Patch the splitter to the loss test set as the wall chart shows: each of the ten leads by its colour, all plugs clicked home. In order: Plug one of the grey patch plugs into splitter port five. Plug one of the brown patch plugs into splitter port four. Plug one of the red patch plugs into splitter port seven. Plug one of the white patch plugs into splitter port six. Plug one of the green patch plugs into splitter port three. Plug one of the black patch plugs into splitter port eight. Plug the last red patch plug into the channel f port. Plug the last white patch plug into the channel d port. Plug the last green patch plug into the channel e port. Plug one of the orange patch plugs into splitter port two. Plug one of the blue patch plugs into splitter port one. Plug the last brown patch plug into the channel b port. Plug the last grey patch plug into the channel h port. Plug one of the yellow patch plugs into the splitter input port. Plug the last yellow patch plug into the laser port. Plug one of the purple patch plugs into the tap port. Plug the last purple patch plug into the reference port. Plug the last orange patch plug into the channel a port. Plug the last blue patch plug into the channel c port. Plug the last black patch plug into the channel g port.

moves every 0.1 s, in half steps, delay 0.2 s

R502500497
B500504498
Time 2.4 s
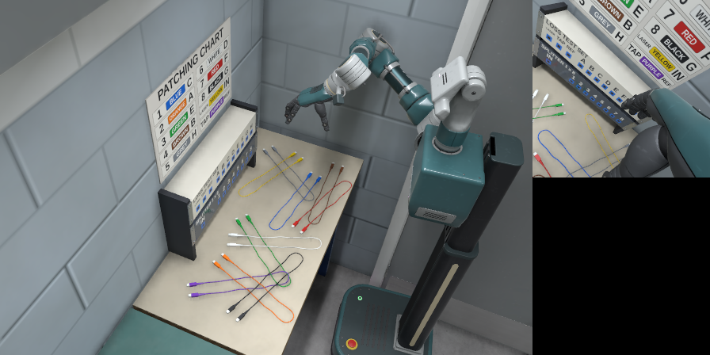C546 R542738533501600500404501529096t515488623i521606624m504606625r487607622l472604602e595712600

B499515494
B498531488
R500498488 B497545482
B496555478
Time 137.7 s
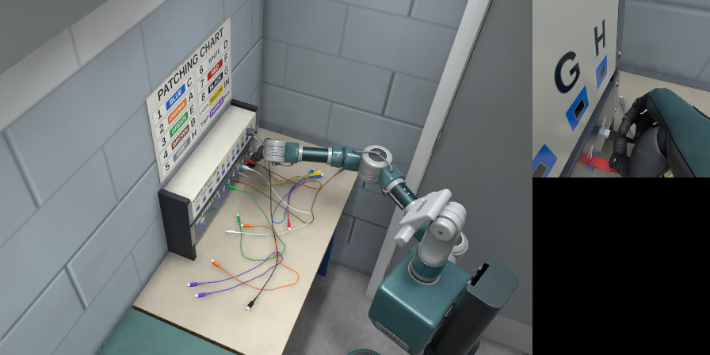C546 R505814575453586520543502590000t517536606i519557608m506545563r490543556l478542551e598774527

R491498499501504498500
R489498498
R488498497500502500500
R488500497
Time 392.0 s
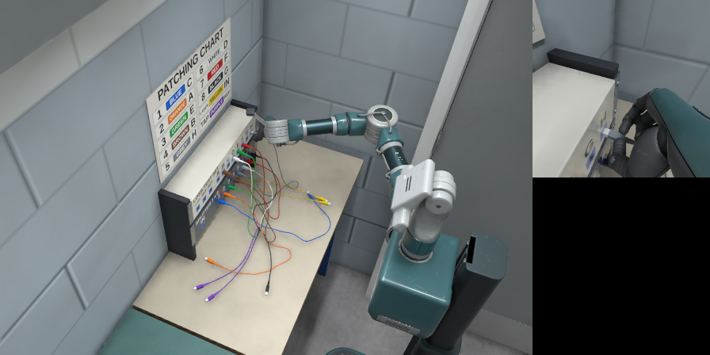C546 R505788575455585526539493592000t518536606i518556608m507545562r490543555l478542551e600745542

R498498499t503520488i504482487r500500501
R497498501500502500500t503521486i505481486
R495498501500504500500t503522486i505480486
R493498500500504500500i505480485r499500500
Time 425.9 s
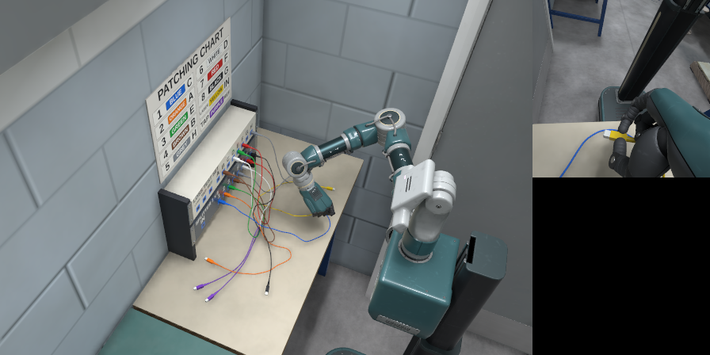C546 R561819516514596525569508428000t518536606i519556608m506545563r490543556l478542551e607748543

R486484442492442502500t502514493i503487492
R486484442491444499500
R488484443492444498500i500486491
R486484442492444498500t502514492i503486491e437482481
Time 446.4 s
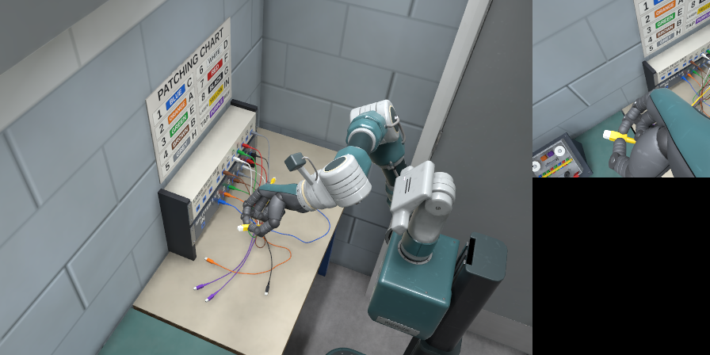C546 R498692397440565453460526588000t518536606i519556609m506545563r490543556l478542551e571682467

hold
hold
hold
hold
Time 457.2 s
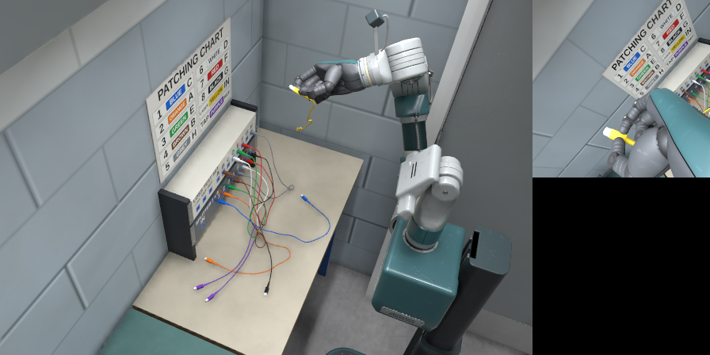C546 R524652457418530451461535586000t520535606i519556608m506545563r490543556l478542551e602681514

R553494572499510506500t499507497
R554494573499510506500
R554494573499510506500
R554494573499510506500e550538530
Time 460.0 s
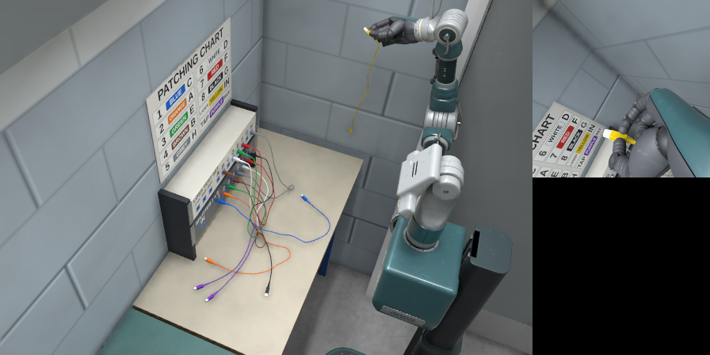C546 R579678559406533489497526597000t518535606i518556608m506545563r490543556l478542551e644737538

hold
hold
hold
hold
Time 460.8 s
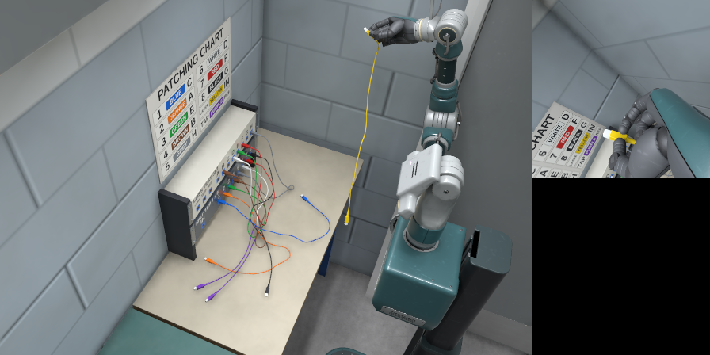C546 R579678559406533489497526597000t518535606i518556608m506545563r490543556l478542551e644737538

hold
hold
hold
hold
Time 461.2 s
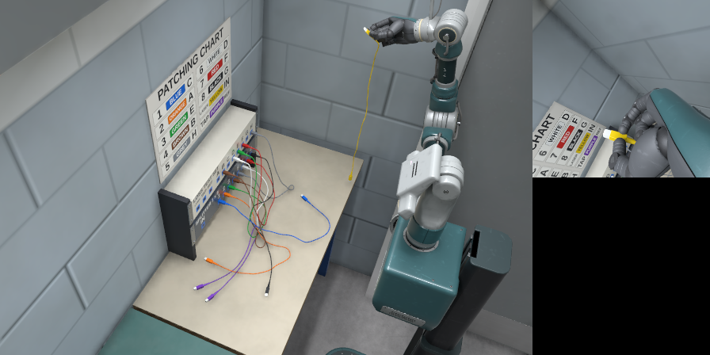C546 R579678559406533489497526597000t518535606i518556609m506545563r490543556l478542551e644737538

hold
hold
hold
hold
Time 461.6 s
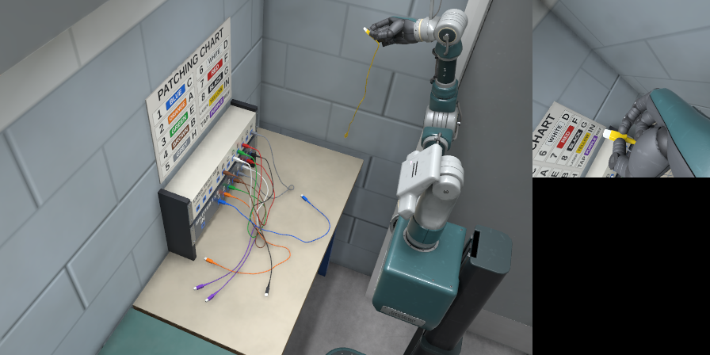C546 R579678559406533489497526597000t518535606i518556609m506545563r490543556l478542551e644737538

hold
hold
hold
hold
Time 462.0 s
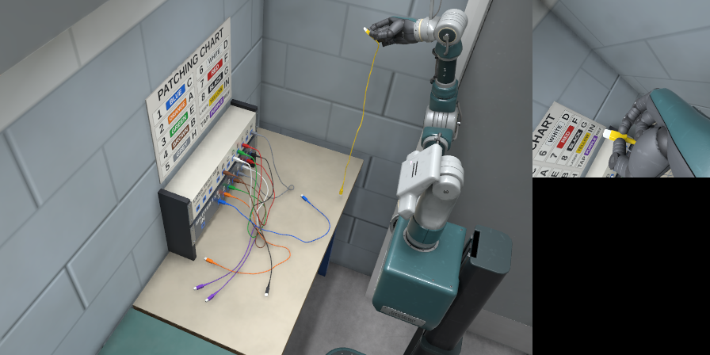C546 R579678559406533489497526597000t518535606i518556608m506545563r490543556l478542551e644737538

hold
hold
hold
hold
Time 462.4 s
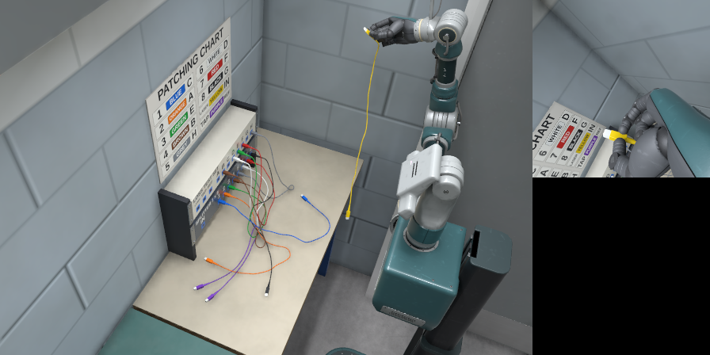C546 R579678559406533489497526597000t518535606i518556608m506545563r490543556l478542551e644737538

hold
hold
hold
hold
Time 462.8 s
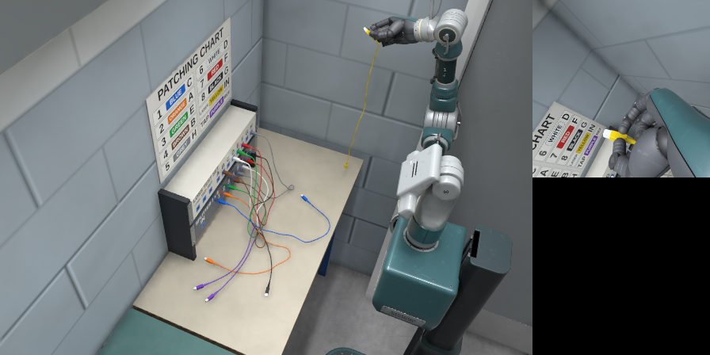C546 R579678559406533489497526597000t518535606i518556609m506545563r490543556l478542551e644737538

hold
hold
hold
hold
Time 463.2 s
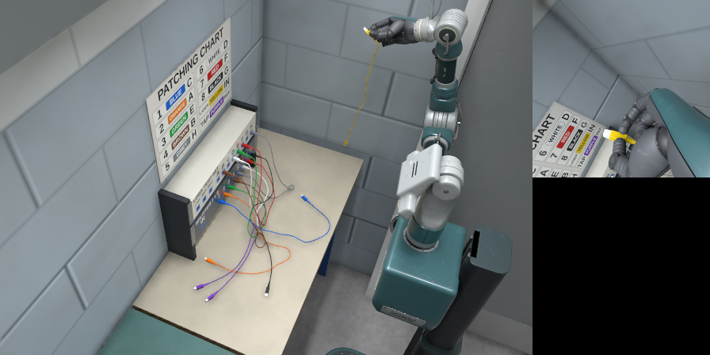C546 R579678559406533489497526597000t518535606i518556609m506545563r490543556l478542551e644737538

hold
hold
hold
hold
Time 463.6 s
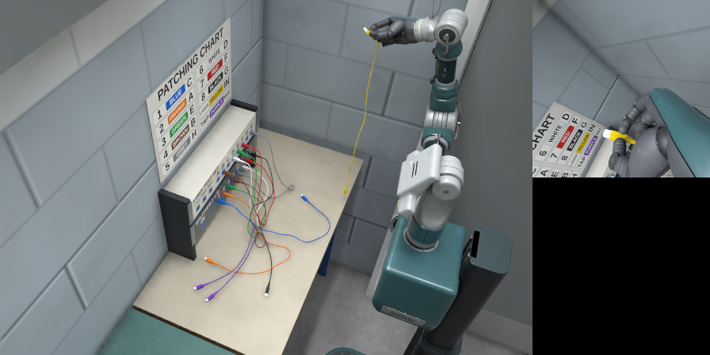C546 R579678559406533489497526597000t518535606i518556609m506545563r490543556l478542551e644737538

hold
hold
hold
hold
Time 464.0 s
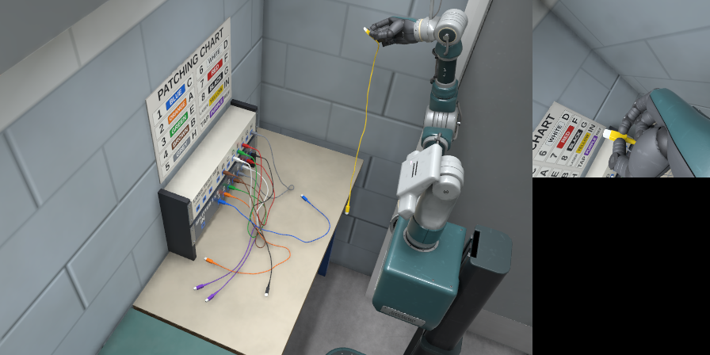C546 R579678559406533489497526597000t518535606i518556609m506545563r490543556l478542551e644737538

hold
hold
hold
hold
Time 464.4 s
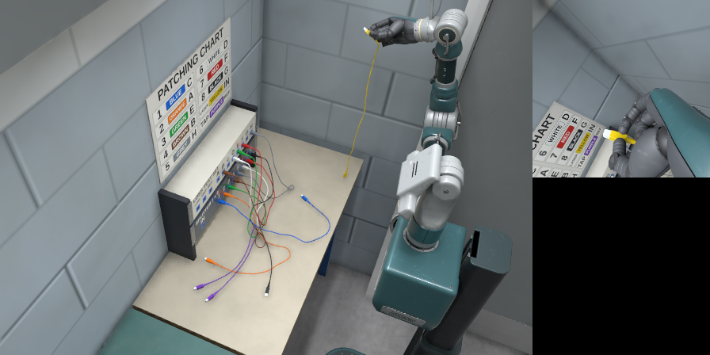C546 R579678559406533489497526597000t518535606i518556609m506545563r490543556l478542551e644737538

hold
hold
hold
hold
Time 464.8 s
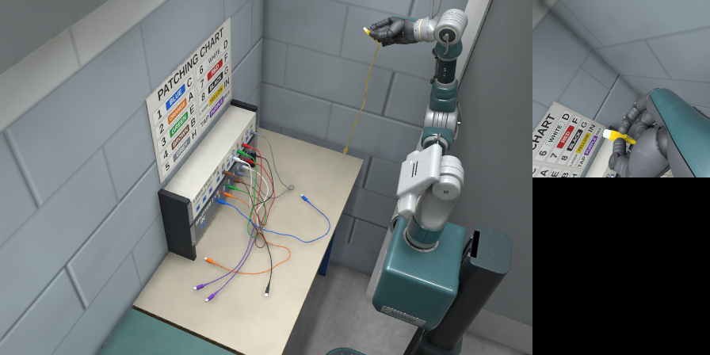C546 R579678559406533489497526597000t518535606i518556609m506545563r490543556l478542551e644737538

hold
hold
hold
hold
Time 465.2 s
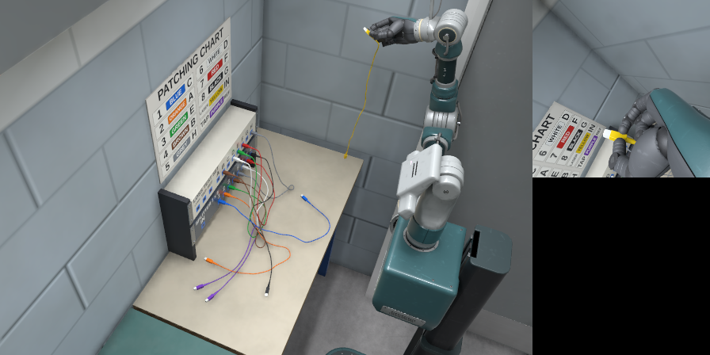C546 R579678559406533489497526597000t518535606i518556609m506545563r490543556l478542551e644737538

hold
hold
hold
hold
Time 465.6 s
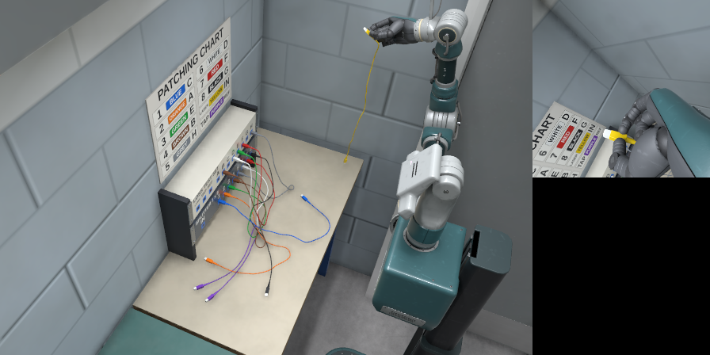C546 R579678559406533489497526597000t518535606i518556609m506545563r490543556l478542551e644737538

hold
hold
hold
hold
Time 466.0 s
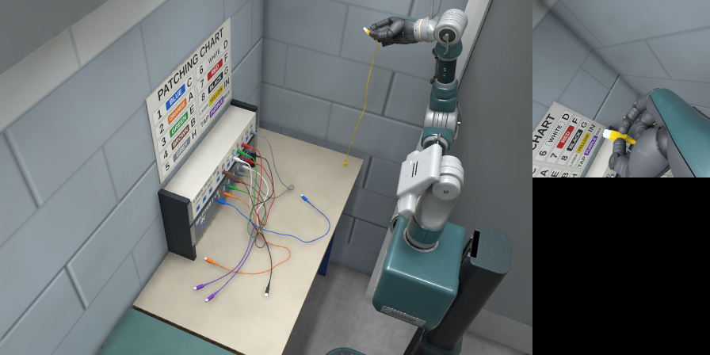C546 R579678559406533489497526597000t518535606i518556609m506545563r490543556l478542551e644737538

hold
hold
hold
hold
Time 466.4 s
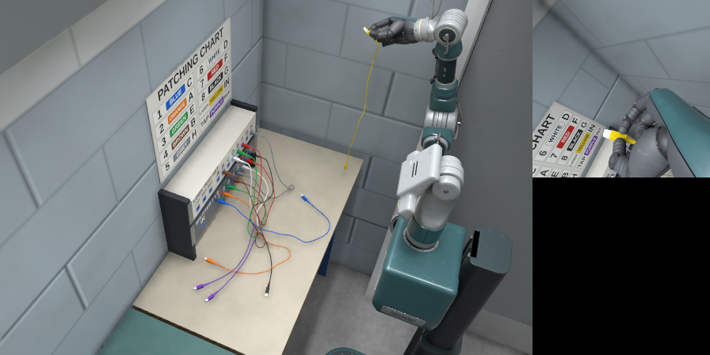C546 R579678559406533489497526597000t518535606i518556609m506545563r490543556l478542551e644737538

hold
hold
hold
hold
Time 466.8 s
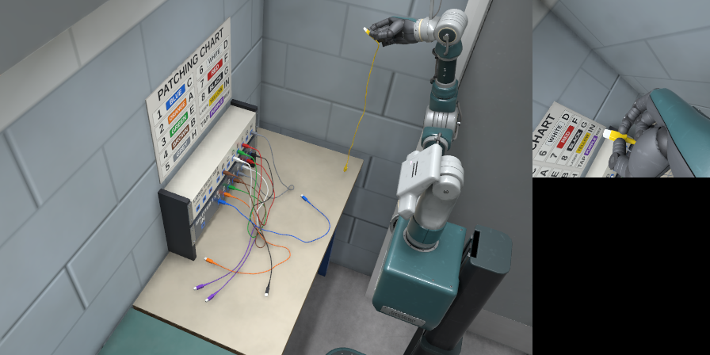C546 R579678559406533489497526597000t518535606i518556609m506545563r490543556l478542551e644737538

hold
hold
hold
hold
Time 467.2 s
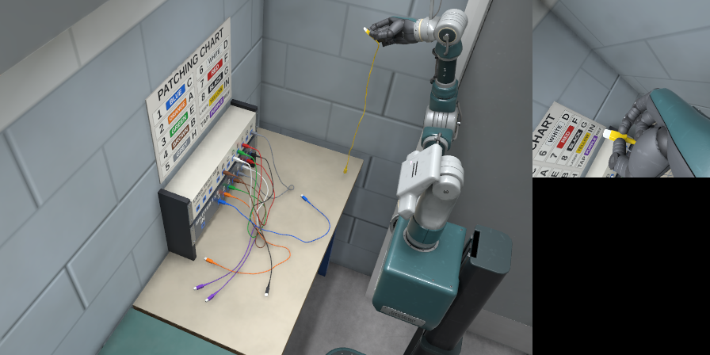C546 R579678559406533489497526597000t518535606i518556609m506545563r490543556l478542551e644737538

hold
hold
hold
hold
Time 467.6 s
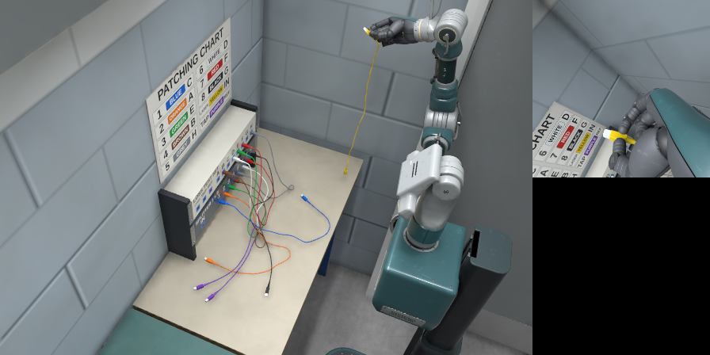C546 R579678559406533489497526597000t518535606i518556609m506545563r490543556l478542551e644737538

hold
hold
hold
hold
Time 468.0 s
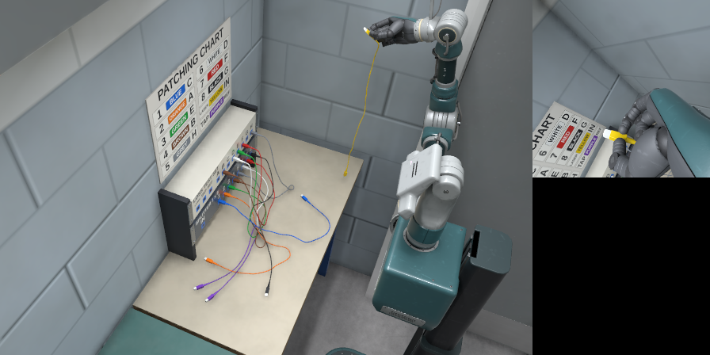C546 R579678559406533489497526597000t518535606i518556609m506545563r490543556l478542551e644737538

hold
hold
hold
hold
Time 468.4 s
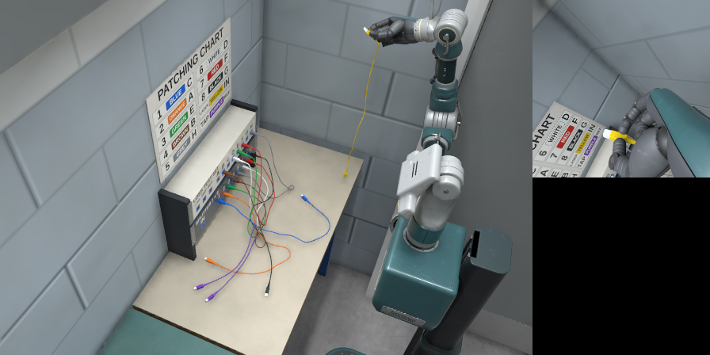C546 R579678559406533489497526597000t518535606i518556609m506545563r490543556l478542551e644737538

hold
hold
hold
hold
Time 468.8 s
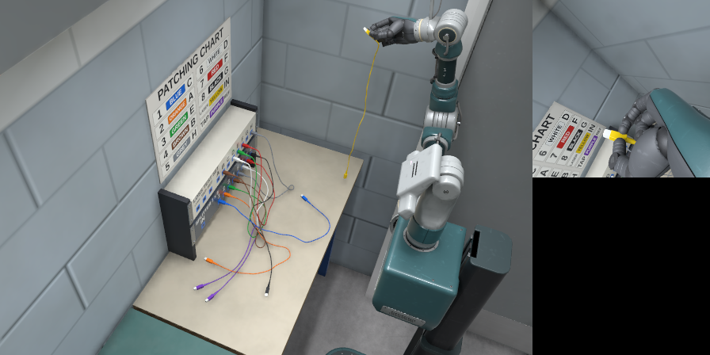C546 R579678559406533489497526597000t518535606i518556609m506545563r490543556l478542551e644737538

hold
hold
hold
hold
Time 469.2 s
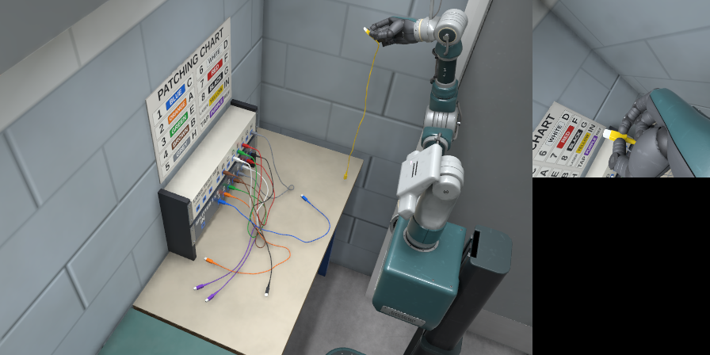C546 R579678559406533489497526597000t518535606i518556609m506545563r490543556l478542551e644737538

hold
hold
hold
hold
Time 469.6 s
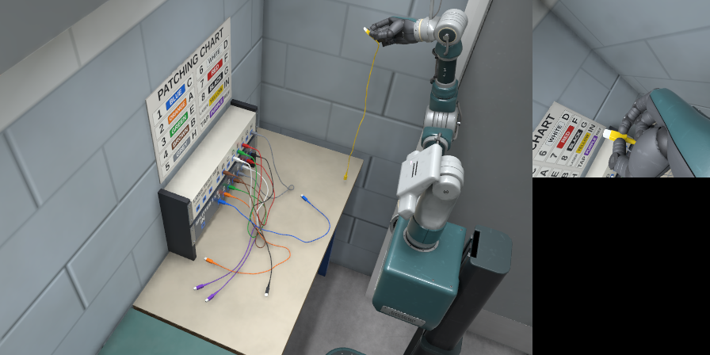C546 R579678559406533489497526597000t518535606i518556609m506545563r490543556l478542551e644737538

hold
hold
hold
hold
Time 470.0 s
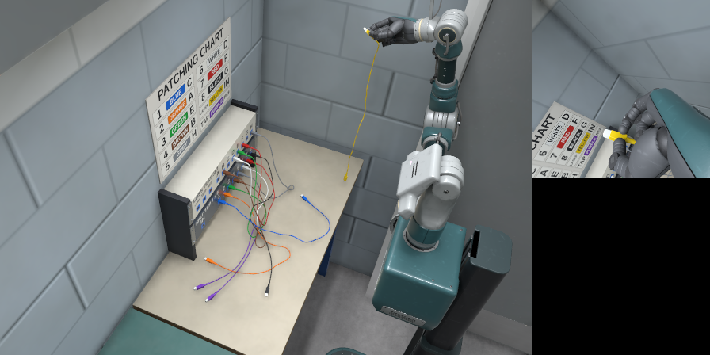C546 R579678559406533489497526597000t518535606i518556609m506545563r490543556l478542551e644737538

hold
hold
hold
hold
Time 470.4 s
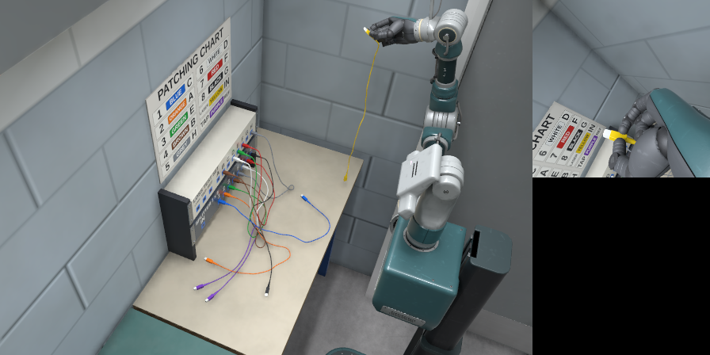C546 R579678559406533489497526597000t518535606i518556609m506545563r490543556l478542551e644737538

hold
hold
hold
R482502484499498497500
R462504470
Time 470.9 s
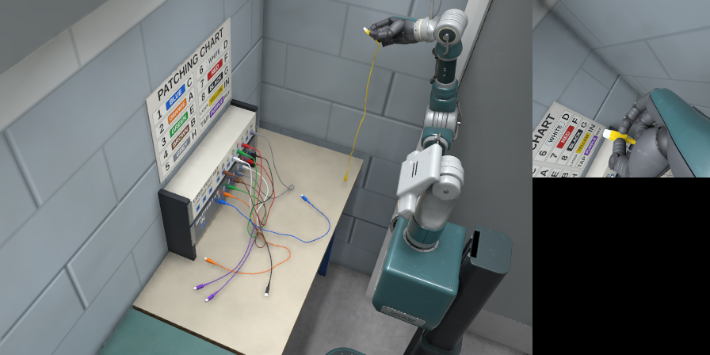C546 R579678559406533489497526597000t518535606i518556609m506545563r490543556l478542551e644737538

R444504457498498496500
R435504449498498496500
R430506446499496495500
R430506446497496493500
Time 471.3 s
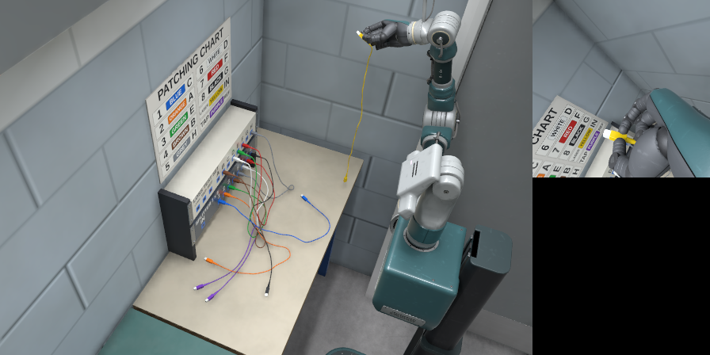C546 R572679554407534487497527596000t518535606i518556609m506545563r490543556l478542551e642735538

R432506447496496495500
R430506446498496496500
R430506446498496496500
R431506444499496495500
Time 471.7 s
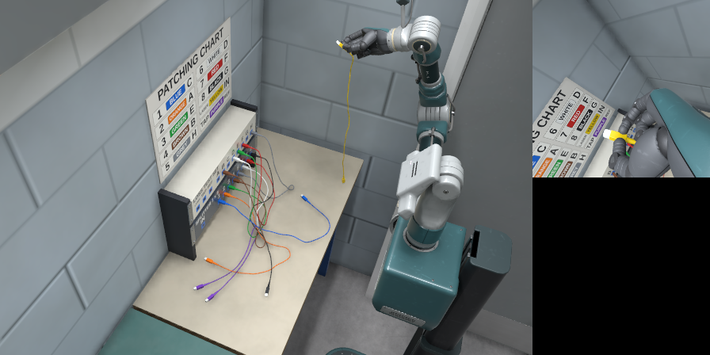C546 R557681543409538484496529596000t518535606i518556609m506545563r490543556l478542551e637729539

R434508444499496495500
R436512443497496493500e469470497
R454522437496494491500
R476534432497492489500
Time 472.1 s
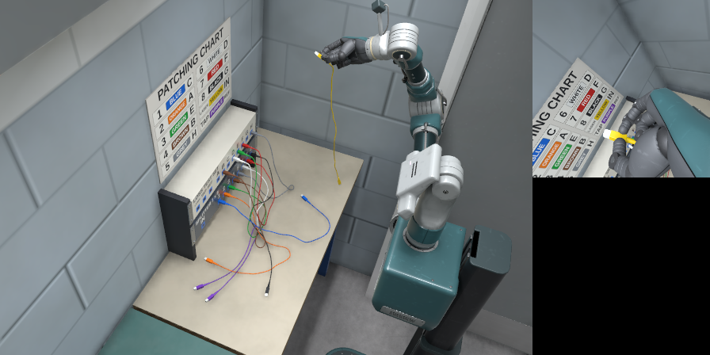C546 R540683531411541481494531595000t518535606i518556609m506545563r490543556l478542551e627721539

R502546436499492486500
R524554442500492484500t502507496i502493495
R536556445500492484500t502509496i502491495
R540558445500492484500t502510495i502490494
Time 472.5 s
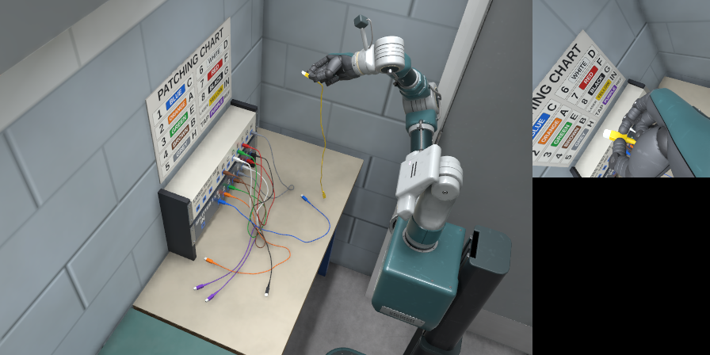C546 R537692517416549476493533594000t518535606i518556608m506545563r490543556l478542551e625719539

R536558445500492484500t501512494i502489493
R530560443500492484500t501513493i502488492
R516562442501494482500t501515492i503487492
R502562443501496482500e492488498
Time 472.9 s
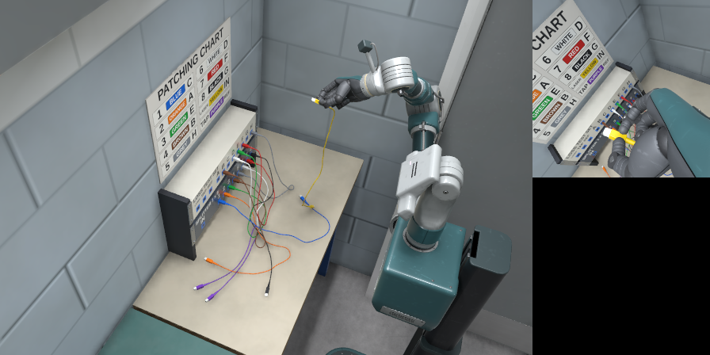C546 R545705506423558472491534594000t519535606i519556608m506545563r490543556l478542551e628722539

R486562442501498482500t501514492i502486491
R474560442501498482500
R468560445501500482500t501512493i503488492
R464560448500500484500t500508496i500492495
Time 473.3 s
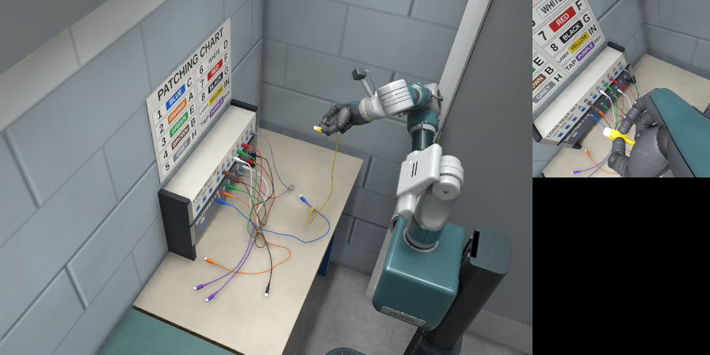C546 R544719494432567471494534594000t519536607i519556608m506545563r490543556l478542551e622717539

R465560446502500485500t500507496i501493496
R465558446502500485500e437468485
R466560444502500485500e432468480
R467560447502502485500
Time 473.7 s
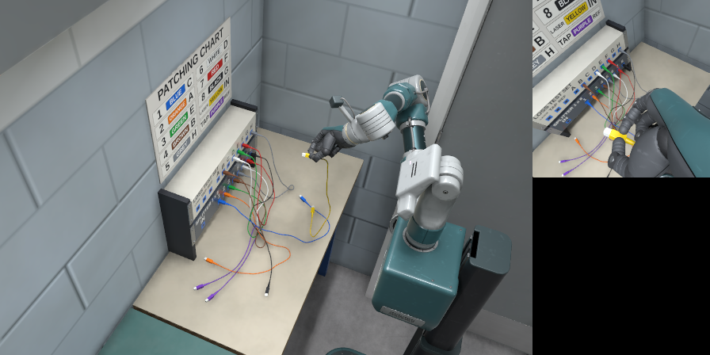C546 R537732484440575472498533594000t519535607i519556608m506545563r490543556l478542551e608710536

R466562449504502486500
R465564453506502487500
R468566457510504492500
R470570461515504495500e425476454
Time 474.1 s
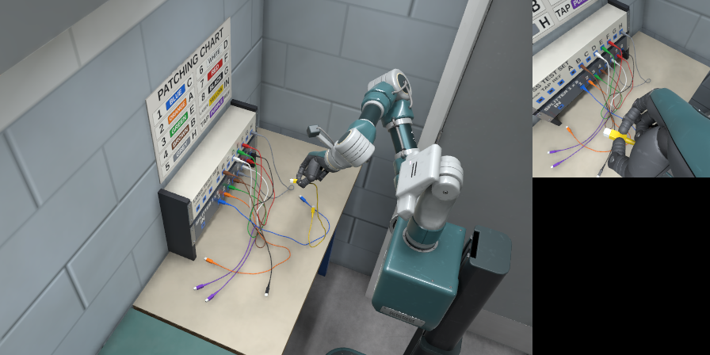C546 R531744474448581474502531595000t519535606i519556608m506545563r490543556l478542551e594705532

R471574464520504498500e426466441
R470574468523506500500e419474432
R469574470523506500500t501509495i502492495e417476422
R471576471523506500500t501511494i502490494e416486414
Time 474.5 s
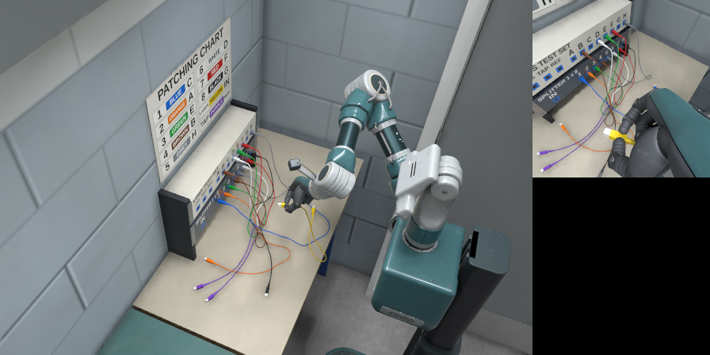C546 R524760467451586485506521598000t519535606i519556608m506545563r490543556l478542551e577700522

R473574472523506500500t501512494i502489493e412506414
R473574472522506499500t501513493i502488492e413526419
R477560477519506500500t501514492i502486491
R483546482513504501500t500511494i502490494
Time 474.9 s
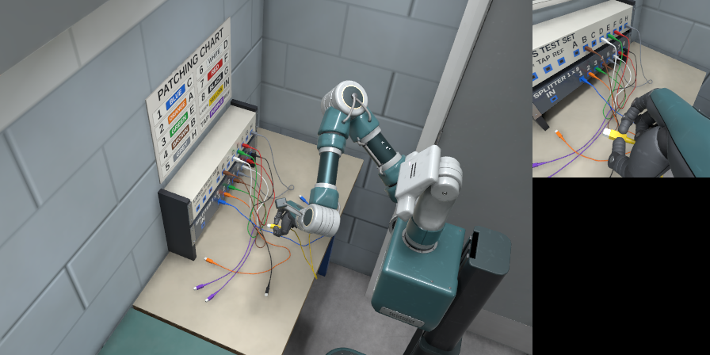C546 R516778461451587504512502599000t519536606i519556608m506545563r490543556l478542551e553699499

R492524490509502501500t500507496i501494496
hold
R504500498500500500500
Rt500507497
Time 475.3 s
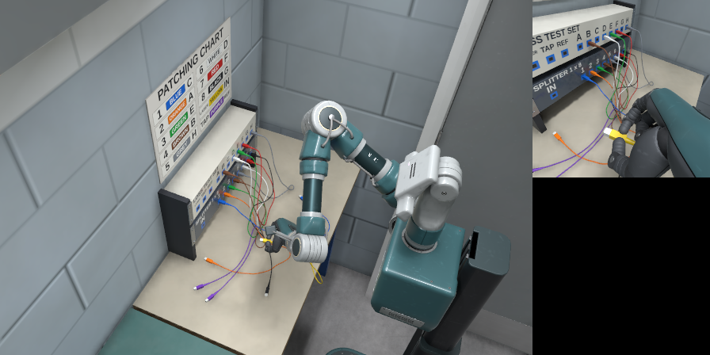C546 R513786459451586513514493599000t519536606i518556608m506545563r490543556l478542551e546703492

hold
hold
hold
hold
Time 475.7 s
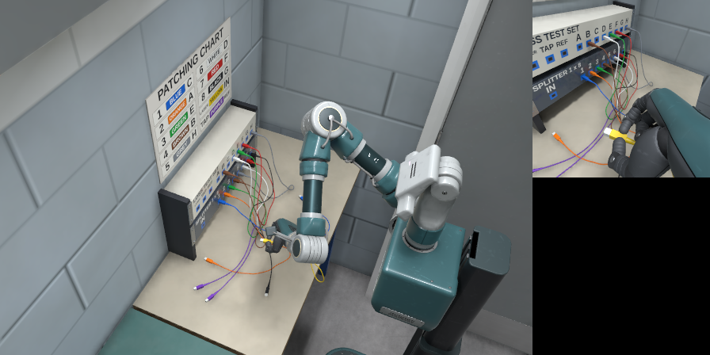C546 R513786459451586513514493599000t519536606i518556608m506545563r490543556l478542551e546703492

hold
hold
hold
hold
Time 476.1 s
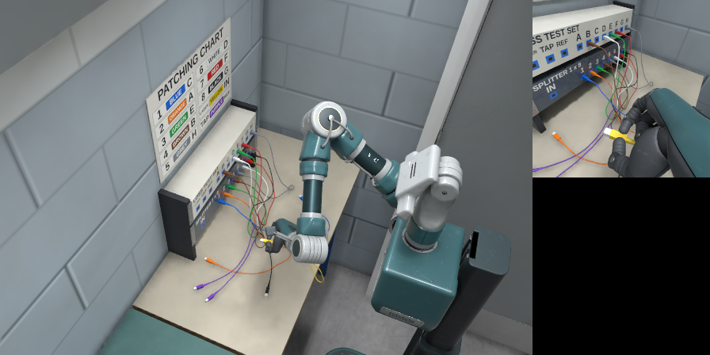C546 R513786459451586513514493599000t519536606i518556608m506545563r490543556l478542551e546703492

hold
R487510506500504500500
R472522516500510500500
R456538527500516500500
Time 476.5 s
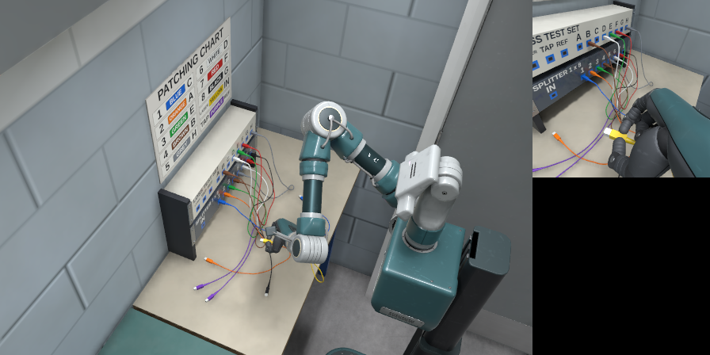C546 R513786459451586513514493599000t519536606i518556608m506545563r490543556l478542551e546704492

R444546534502518501500
R437552539502522501500
R433556541502522501500t500508496i502492496
R431554545501520503500t500510495i502491495
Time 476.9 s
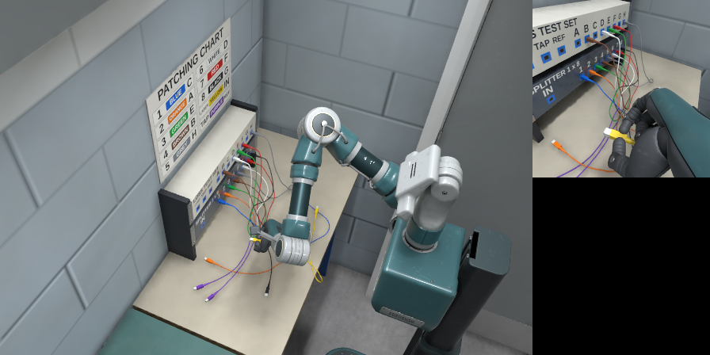C546 R503795466453586519526493596000t519536606i518556608m506545563r490543556l478542551e542712493

R432548547499518502500t500511494i502489494
R428538553500512500500t501512493i502488493e490558517
R427528554t501514492i502487492e493556519
R435526554i503486492e499556525
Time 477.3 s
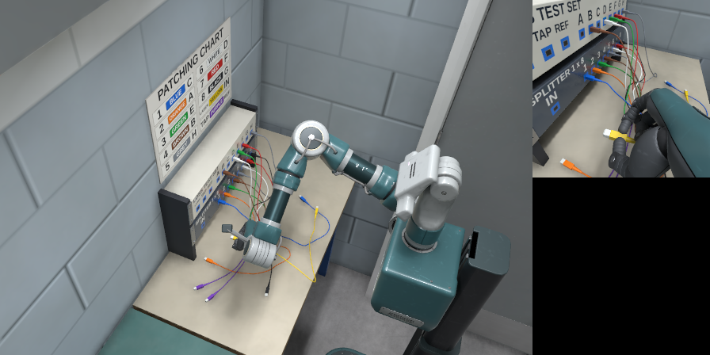C546 R490805475456586525539493592000t518536606i519556608m506545563r490543556l478542551e539720493

R445524549i503486491e499552521
R462524536e501540514
R475518522e499530506
R489508510e500518504
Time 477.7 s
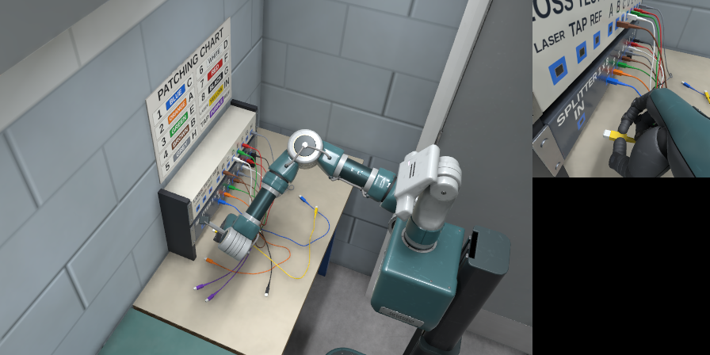C546 R474812488457586527541492591000t518536606i519556609m506545563r490543556l478542551e538734498

R497502501500500500500t502510494i502490493e501510503
Rt501506497i501493496
hold
hold
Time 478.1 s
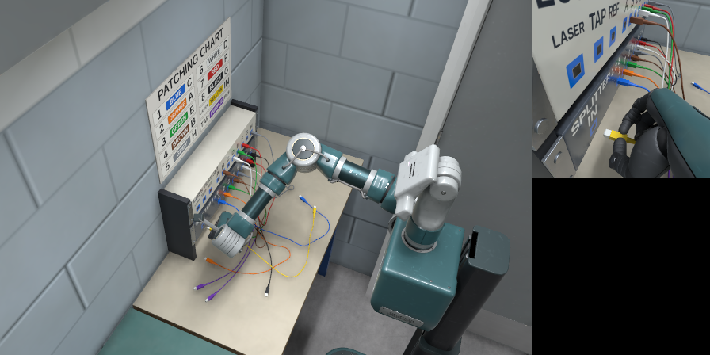C546 R472815490457586526541493591000t518536606i518556608m506545563r490543556l478542551e538736499

R501498498
hold
R495498501499500502500
R485498510496500502500
